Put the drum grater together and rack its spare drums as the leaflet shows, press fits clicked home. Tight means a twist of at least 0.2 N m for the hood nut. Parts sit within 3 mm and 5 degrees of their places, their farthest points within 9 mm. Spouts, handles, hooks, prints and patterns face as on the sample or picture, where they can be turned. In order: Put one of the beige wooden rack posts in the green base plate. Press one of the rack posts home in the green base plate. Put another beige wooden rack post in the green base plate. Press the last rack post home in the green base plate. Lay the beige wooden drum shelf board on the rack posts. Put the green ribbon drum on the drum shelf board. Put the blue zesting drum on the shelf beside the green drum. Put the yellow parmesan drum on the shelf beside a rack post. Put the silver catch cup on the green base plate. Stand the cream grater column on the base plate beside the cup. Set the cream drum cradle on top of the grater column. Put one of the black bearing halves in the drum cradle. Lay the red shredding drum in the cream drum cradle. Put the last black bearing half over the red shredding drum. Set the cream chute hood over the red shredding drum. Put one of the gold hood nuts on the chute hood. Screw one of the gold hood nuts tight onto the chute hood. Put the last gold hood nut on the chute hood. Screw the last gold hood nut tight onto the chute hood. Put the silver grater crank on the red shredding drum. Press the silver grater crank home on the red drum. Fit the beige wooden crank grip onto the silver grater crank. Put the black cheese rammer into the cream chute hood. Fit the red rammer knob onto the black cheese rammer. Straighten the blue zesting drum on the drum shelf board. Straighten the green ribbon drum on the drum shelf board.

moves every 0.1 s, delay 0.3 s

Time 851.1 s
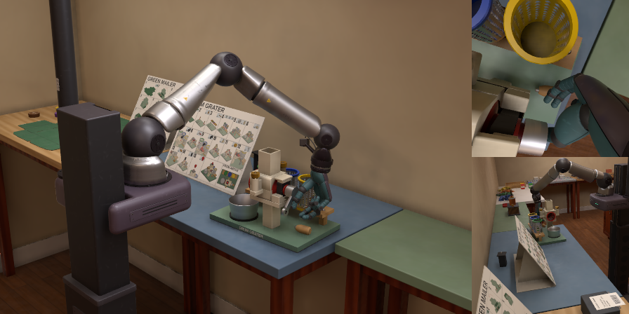C519 R547700689435569468561572533037t515521624i524572626m506572625r490541566l479539560e492597704

R511498489t499500500
R510498490t498501499
R507498492
hold
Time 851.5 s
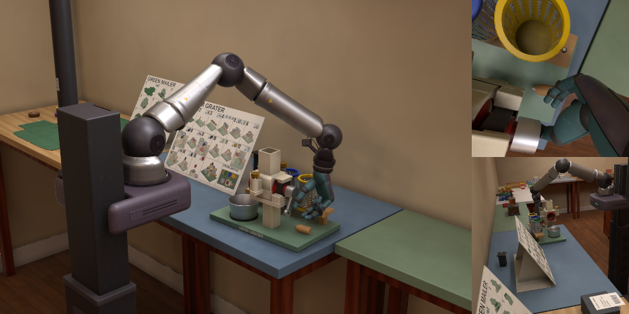C519 R550700686435569468561572533037t517520625i524572626m506572625r490541566l479539560e494598703

R501499497
hold
hold
R499499499501499499500t500498500i500502499m500502500
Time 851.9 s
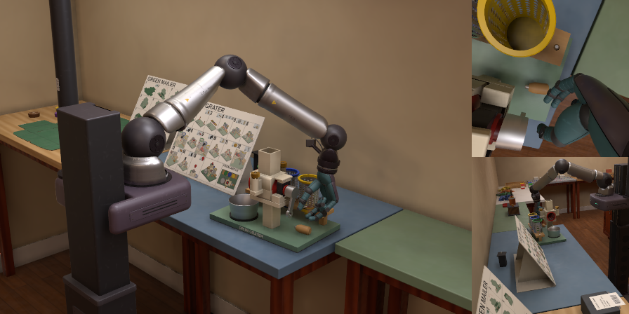C519 R552699684435569468561572533036t515521624i524572626m506572625r490541566l479539560e496598702

R499499500504498497500
R499499500508496494500i500502500
R499500500511494491500
R499501500514493488500
R499500500516492486500
R499500500518491486500e501471478
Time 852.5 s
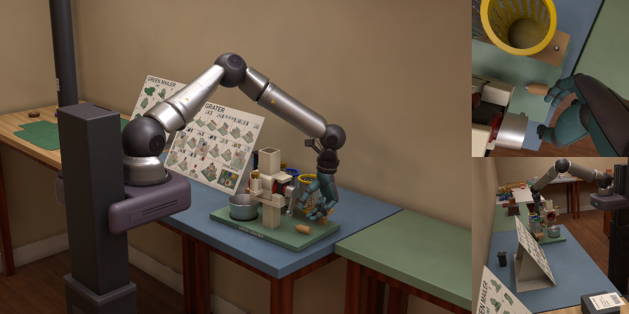C519 R552699685439573470562568539040t515520624i524574625m506574625r490541566l479539560e495594700

R498500500518491486500
R498501500518491485500
R498501500517491485500
R499501499517491485500
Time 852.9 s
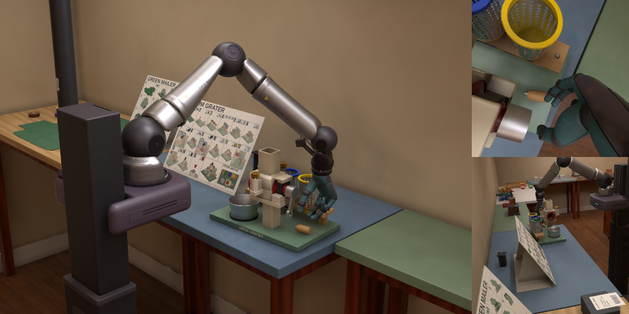C519 R552700685453586480567550555040t515520624i524575626m506574625r490541566l479539560e495585694

R499501499517491486500
R499502499518490486500
R499502499518491485500e517497466
R498503500517491485500
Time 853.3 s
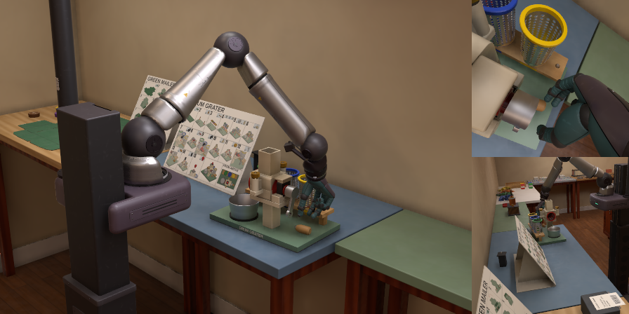C519 R553701686469595493567526570040t515520624i524575626m506574625r490541566l479539560e498578682

R499504500516492486500
R499506501513493489500
R499509501510494492500
R499510501506496495500
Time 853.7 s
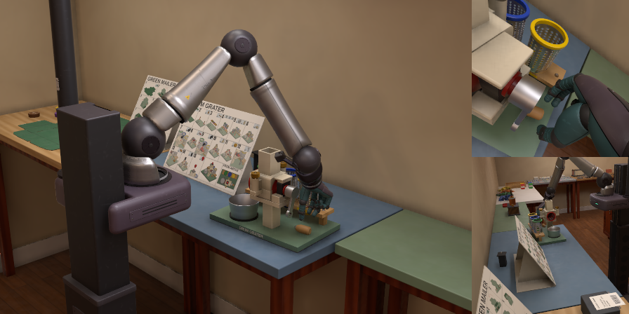C519 R553702687485598510561501579040t515520624i524575626m506574625r490541566l479539560e503577672

R498509501504498497500
hold
hold
hold
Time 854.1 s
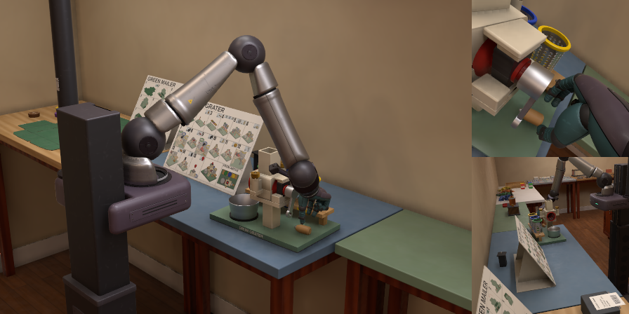C519 R553705688493598520556487582040t515520624i524575626m506574625r490541566l479539560e508581668

hold
R499501500
R499503500
R499505501
R499506501
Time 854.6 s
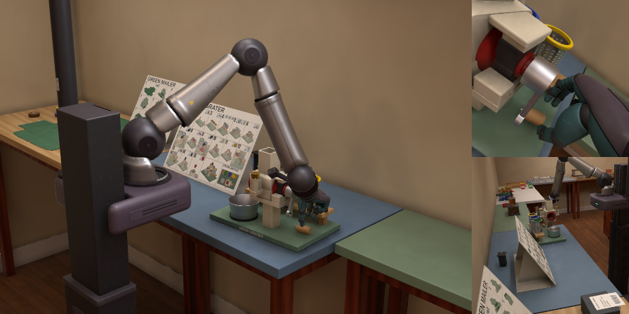C519 R553706688494598521555486582040t515520624i524575626m506574625r490541566l479539560e508582668

R499507501
R499507501500501500500
R499507501
R498507501
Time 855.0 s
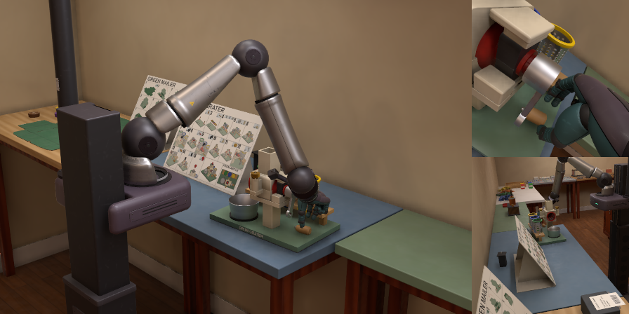C519 R553708688493598521555486582040t515520624i524575626m506574625r490541566l479539560e509583668

R498507501
R498507501
R499506501
R499506501
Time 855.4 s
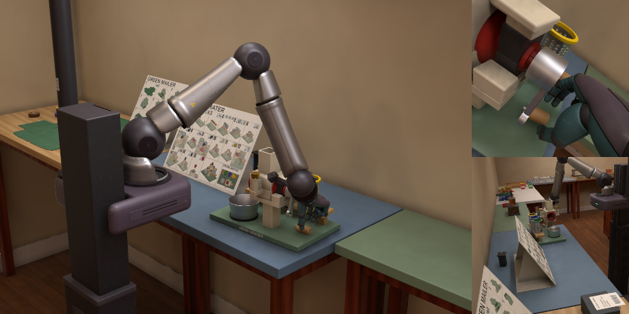C519 R553710689493598521556486582040t515520624i524575626m506574625r490541566l479539560e510585669

R499506501
R498507501
R498507501
R498507501
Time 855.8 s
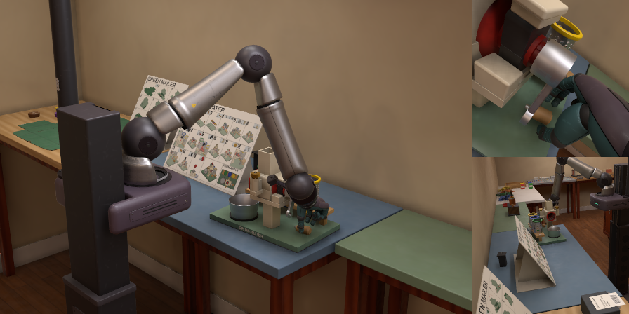C519 R553713689493598521556486582040t515520624i524575626m506574625r490541566l479539560e511587669

R499506501
hold
hold
hold
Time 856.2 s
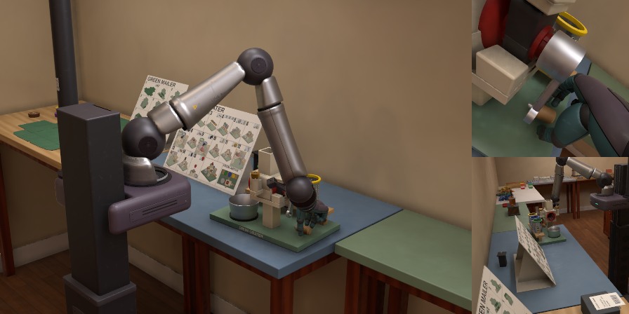C519 R552715690493598521556486582040t515520624i524575626m506574625r490541566l479539560e512589669

Rt500502500i500497500m500498500
Rt500505500i500494500m500495500
hold
Rt500504500i500494500m500495500
Rt500503500i500494500m500495500
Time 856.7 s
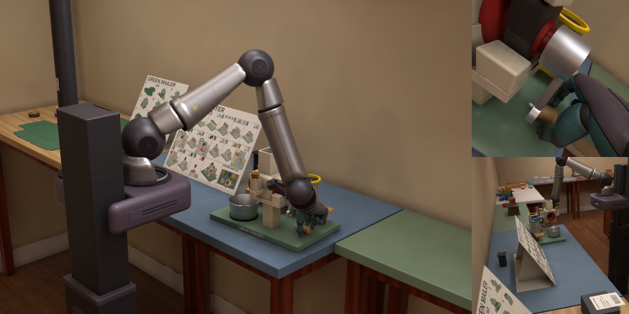C519 R552716690493598521556486582036t515521624i524572626m506572625r490541566l479539560e513589669

Rt499503500i500494500m500495500
Rt499503500i500494500m500495500
Rt500499500i499499500m500495500
Rt500501500i499498500m500499500
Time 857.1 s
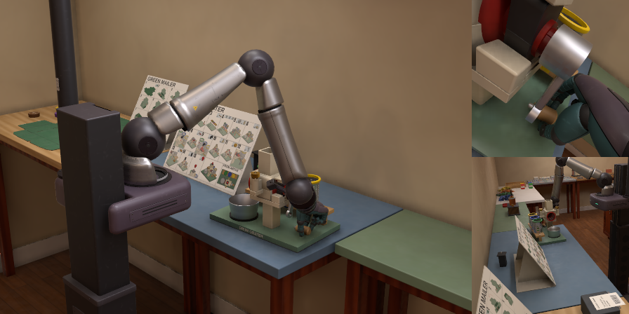C519 R552716690493598521556486582025t515526624i524565626m506566625r490541566l479539560e513589669

Rt501508498i499495498m500498498r500500499l500500499
Rt501516496i499492497m500496497r500500497l500500497
Rt502519495i499491497m500493497
Rr500500497l501501497
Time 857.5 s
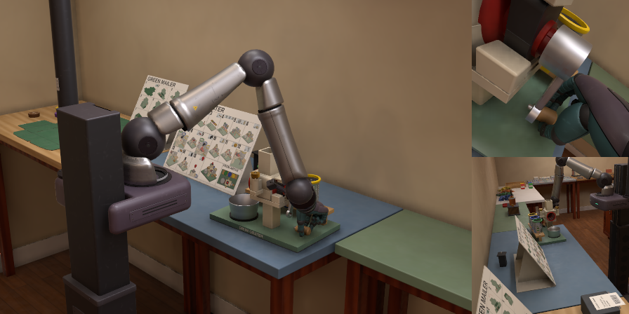C519 R552716690493598521556486582023t515525624i524563626m506564625r490541566l479539559e513589669

Rt502517496r500500497l501501498
Rl501501498
Rr500500497l500500498
hold
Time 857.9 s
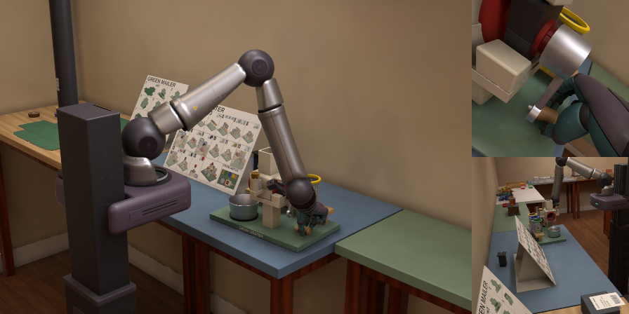C519 R552716690493598521556486582021t515527624i524563625m506564625r490540562l479540555e513589669

R499497500r500501497l500500498
R499493500
R499487499498500501500r500501498l500501498
R500482497496501503500
R500480495493501506500r500501498
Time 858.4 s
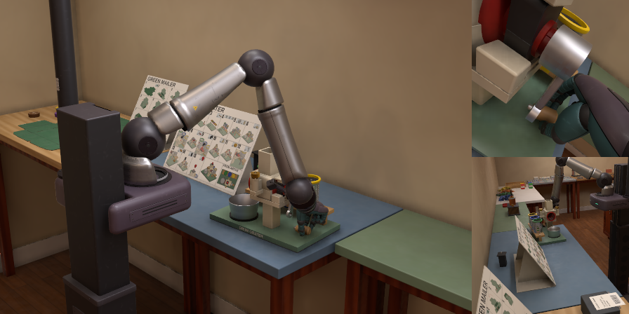C519 R552715690493598521556486582021t515527624i524563625m506564625r490541558l478541553e512589669

R500482493489502509500
R501485491485503512500
R502488490483504513500
R502490488481504514500
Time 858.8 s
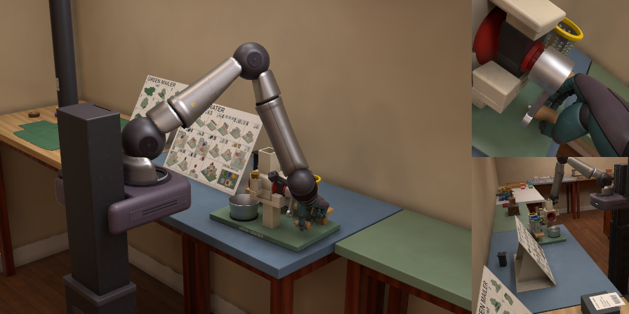C519 R552710689488598515558495582021t515527624i524563625m506564625r490542556l478542551e508583671

R502490488481504514500
R502491487480504514500
R502491488481504515500e489515534
R502492487481504515500
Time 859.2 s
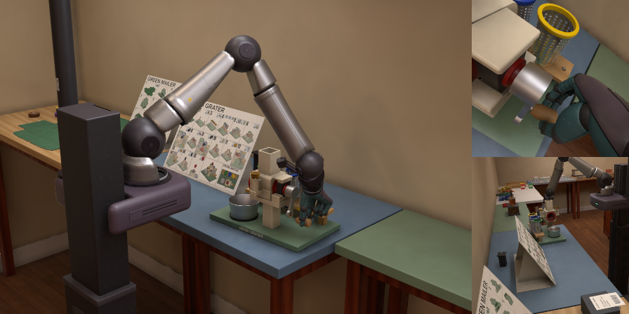C519 R552706685473596496560520578021t515527624i524563625m506564625r490542556l478542551e503581678

R501492487481505515500
R500492488481505514500
R498493490482504513500
R495495495485503511500
